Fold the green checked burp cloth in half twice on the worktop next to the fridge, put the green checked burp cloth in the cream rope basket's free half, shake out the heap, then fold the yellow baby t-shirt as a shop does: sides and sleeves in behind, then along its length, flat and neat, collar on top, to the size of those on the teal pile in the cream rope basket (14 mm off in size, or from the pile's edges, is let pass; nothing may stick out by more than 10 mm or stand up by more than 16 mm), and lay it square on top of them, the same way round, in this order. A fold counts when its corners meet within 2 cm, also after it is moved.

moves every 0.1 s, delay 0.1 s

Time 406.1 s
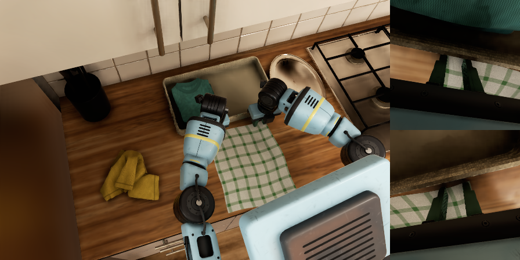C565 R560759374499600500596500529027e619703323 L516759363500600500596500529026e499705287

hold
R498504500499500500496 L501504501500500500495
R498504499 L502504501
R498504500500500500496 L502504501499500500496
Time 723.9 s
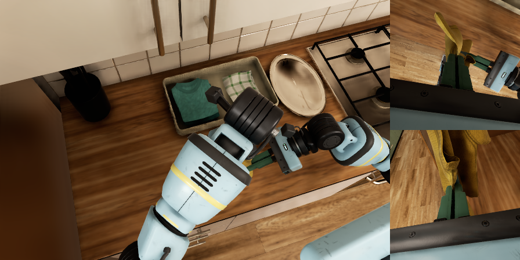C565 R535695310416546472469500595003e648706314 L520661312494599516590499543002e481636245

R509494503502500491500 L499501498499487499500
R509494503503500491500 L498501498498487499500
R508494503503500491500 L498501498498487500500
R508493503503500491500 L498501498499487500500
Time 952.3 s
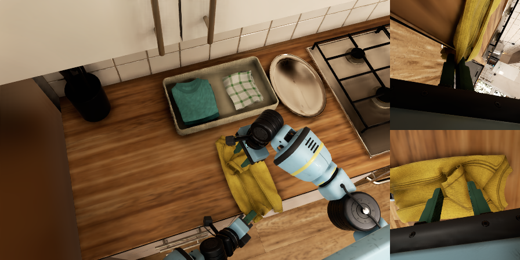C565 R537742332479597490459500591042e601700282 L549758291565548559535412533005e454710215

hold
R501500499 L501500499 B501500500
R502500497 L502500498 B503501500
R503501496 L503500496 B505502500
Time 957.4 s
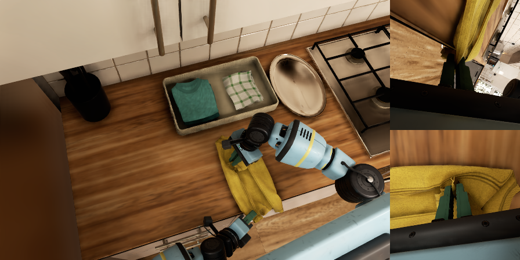C565 R533754334473595485450500587004e614707303 L549758291565548559535412533005e446717223

hold
hold
R500500500500500500497
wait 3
R502494500500501500500
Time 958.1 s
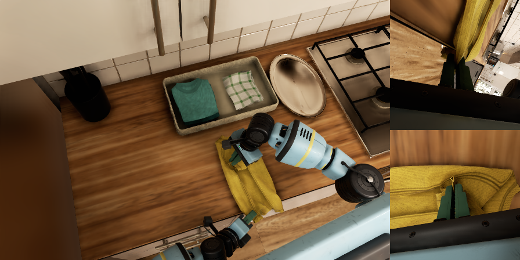C565 R533754334473595485450500587004e614707303 L549758291565548559535412533005e446717223

R503488501499502501500
R506483502499503502500
R508481502499503502500e511488503
R510481503499503502500
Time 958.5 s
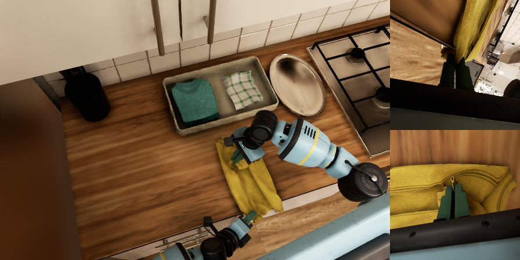C565 R534749334471595485453500588004e616706303 L549758291565548559535412533005e446717223

R511484504498504503500
R515486504498504503500
R517487504498503503500
R519488505498504503500
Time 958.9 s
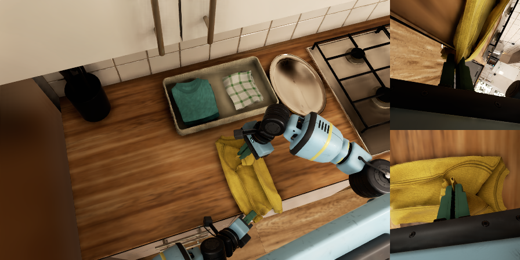C565 R540742336467593485458500591004e624702305 L549758291565548559535412533005e446717223

R520491505498504504500
R521493505498504504500
R521496505498504504500
R520497505499505504500
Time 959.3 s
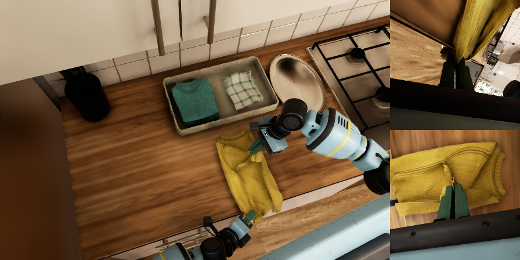C565 R548738338461591484463500593004e635702307 L549758291565548559535412533005e446717223

R520498505499505504500e528502500
R521499505498505504500e527500499
R521499505498505504500e525502499
R521500505499506504500
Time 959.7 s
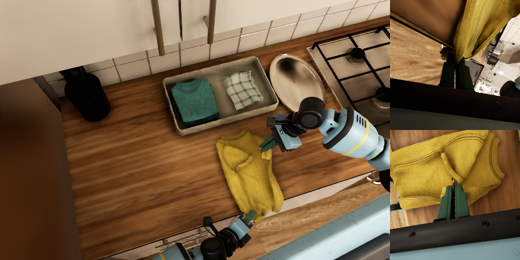C565 R557736340454588486470500595004e647703307 L549758291565548559535412533005e446717223

R521501505499506504500
R520502505499506504500
R519505504499506504500
R517507503499506504500
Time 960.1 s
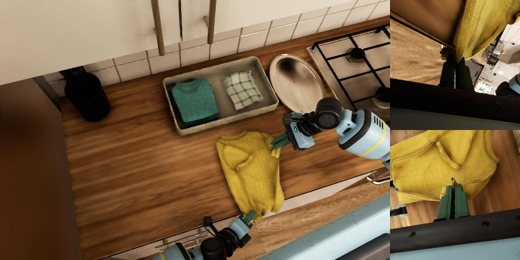C565 R567737342447584489478500598004e658706306 L549758291565548559535412533005e446717223

R515508503499505503500
R512507503499503502500
R508505502499502502500
R503502501500502501500
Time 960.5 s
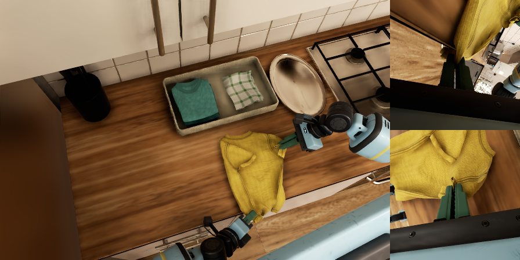C565 R573740344443582491485500599003e666710304 L549758291565548559535412533005e446717223

hold
R500500500
hold
R501500500
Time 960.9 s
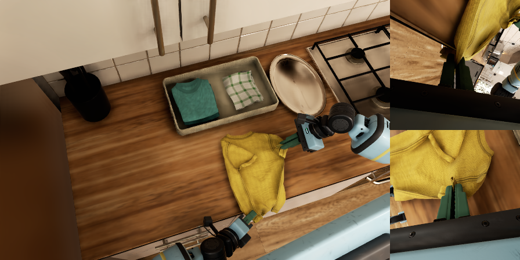C565 R574741344442581492487500599003e668710303 L549758291565548559535412533005e446717223

R504502501500501501500
R507505502500503502500
R511508502500505503500
R513509502500505504500
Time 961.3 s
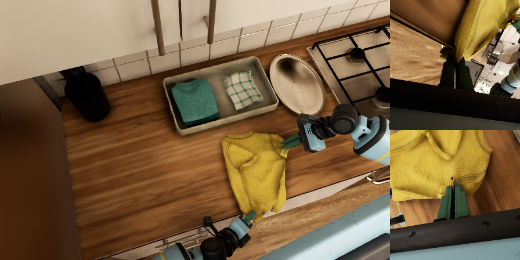C565 R576742344440580494490500599003e670711303 L549758291565548559535412533005e446717223

R514510502499506505500
R513511502499506505500e518506492
R513512502500506504500
R513512502500507504500
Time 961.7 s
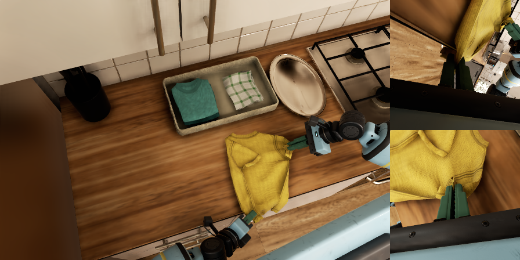C565 R582747345434575499498500600003e678715299 L549758291565548559535412533005e446717223

R512513501500507504500
R511513501500506504500
R509512501501505503500
R508512500501505502500
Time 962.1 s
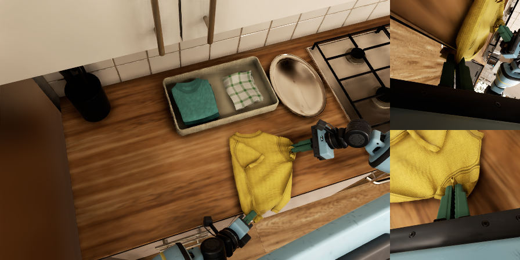C565 R587752346430571506508500600003e685718295 L549758291565548559535412533005e446717223

R505509500500503502500
R504506500500502501500
R502504500
hold
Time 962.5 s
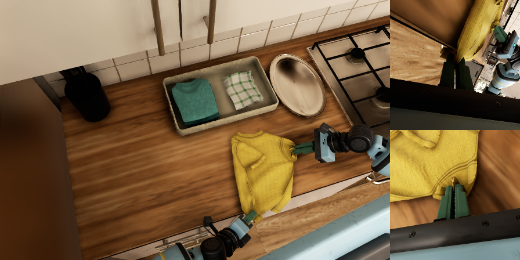C565 R589755346429569509512500599003e689720293 L549758291565548559535412533005e446717223

hold
hold
R500500501500500500511
R500500501499500500525
hold
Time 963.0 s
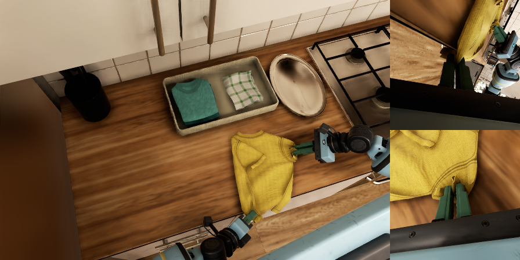C565 R589756346429570509512500599014e689720293 L549758291565548559535412533005e446717223

R499499500
hold
hold
R500500500
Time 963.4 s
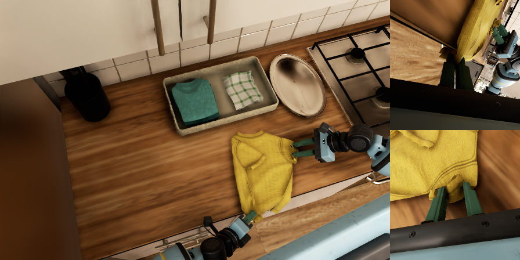C565 R589756346429570508512501599028e689720293 L549758291565548559535412533005e446717223

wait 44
R500500500500500500510
R503499500
R505497499
hold
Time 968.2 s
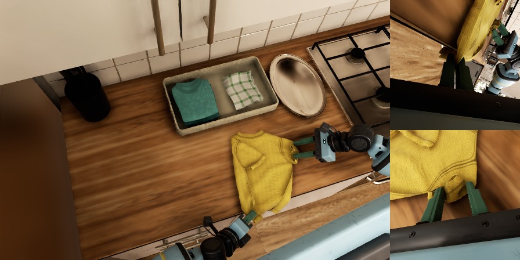C565 R590755346429570509512500599038e689720293 L549758291565548559535412533005e446717223

R501499500
hold
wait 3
R504494499500501498500
R508488499500501495500
